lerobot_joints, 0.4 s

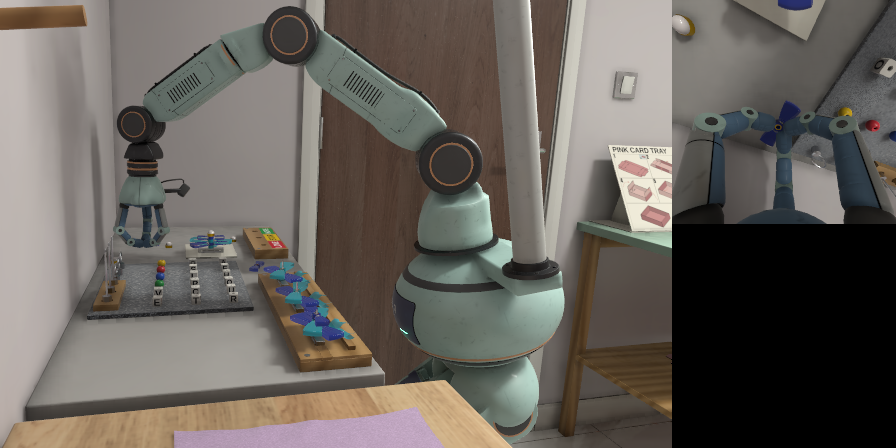R joints 13 38 77 3 53 -106, 558 -130 34, 1 0 -100, -3 100 0, 7, tips 0 -19 133, 7 4 132, -7 4 133. Torso joints 177. Base. Camera 333 1022 314, -15 -97 -19, -99 14 4
{"j1.pos": 12.7, "j2.pos": 38.3, "j3.pos": 77.4, "j4.pos": 3.0, "j5.pos": 53.1, "j6.pos": -106.2, "grip.pos": 5, "thumb_x.pos": 0.0, "thumb_y.pos": -19.2, "thumb_z.pos": 132.8, "index_x.pos": 6.9, "index_y.pos": 4.4, "index_z.pos": 132.5, "middle_x.pos": -6.8, "middle_y.pos": 3.9, "middle_z.pos": 132.6, "t1.pos": 176.5, "forward.pos": 0.0, "left.pos": 0.0, "turn_left.pos": 0.0}

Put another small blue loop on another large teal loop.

{"j1.pos": 11.1, "j2.pos": 31.8, "j3.pos": 82.2, "j4.pos": 2.4, "j5.pos": 55.2, "j6.pos": -96.9, "grip.pos": 0, "thumb_x.pos": 0.0, "thumb_y.pos": -17.1, "thumb_z.pos": 131.7, "index_x.pos": 4.9, "index_y.pos": 2.9, "index_z.pos": 131.2, "middle_x.pos": -4.7, "middle_y.pos": 2.5, "middle_z.pos": 131.3, "t1.pos": 176.5, "forward.pos": -0.2, "left.pos": 0.0, "turn_left.pos": 0.0}
